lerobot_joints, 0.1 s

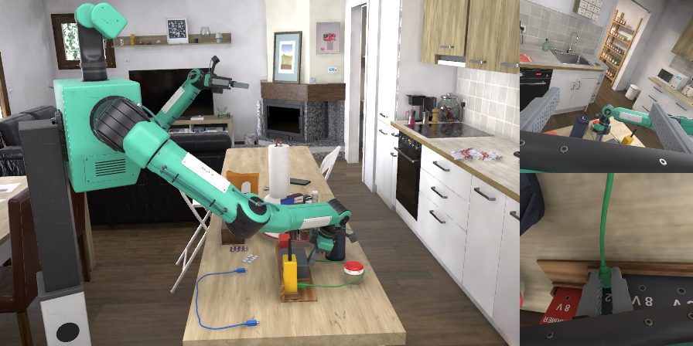R joints 45 23 -47 50 -109 85 36, 663 -230 40, -20 38 -90, -43 -86 -27, 12. L joints 41 44 -7 107 -72 62 -20, 617 239 605, 41 -91 -7, -89 -41 19, 110. Torso joints 920. Base. Camera -143 -1482 767, 43 86 -27, 89 -45 -3
{"right_j1.pos": 45.4, "right_j2.pos": 22.9, "right_j3.pos": -46.5, "right_j4.pos": 50.1, "right_j5.pos": -109.1, "right_j6.pos": 84.9, "right_j7.pos": 35.5, "right_grip.pos": 11, "left_j1.pos": 41.1, "left_j2.pos": 43.6, "left_j3.pos": -7.2, "left_j4.pos": 107.3, "left_j5.pos": -72.2, "left_j6.pos": 61.9, "left_j7.pos": -20.4, "left_grip.pos": 100, "t1.pos": 920.1, "forward.pos": 0.0, "left.pos": 0.0, "turn_left.pos": 0.0}

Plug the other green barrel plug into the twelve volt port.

{"right_j1.pos": 44.3, "right_j2.pos": 23.6, "right_j3.pos": -46.6, "right_j4.pos": 52.8, "right_j5.pos": -108.5, "right_j6.pos": 85.9, "right_j7.pos": 36.8, "right_grip.pos": 0, "left_j1.pos": 40.8, "left_j2.pos": 43.8, "left_j3.pos": -6.9, "left_j4.pos": 107.8, "left_j5.pos": -72.0, "left_j6.pos": 61.8, "left_j7.pos": -20.2, "left_grip.pos": 100, "t1.pos": 920.3, "forward.pos": 0.0, "left.pos": 0.0, "turn_left.pos": 0.0}
